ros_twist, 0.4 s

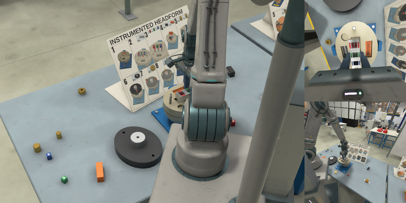R 144 -325 167, 0 0 -100, 69 -72 0, 30. Base. Camera 22 767 1079, 17 -73 -66, -97 -23 1

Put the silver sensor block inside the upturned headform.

twist: {linear: {x: 0.011, y: -0.007, z: -0.002}, angular: {x: -0.03, y: 0.05, z: 0.05}}
gripper: {position: 0.020}
cmd_vel: {linear: {x: 0.000, y: 0.000}, angular: {z: 0.000}}
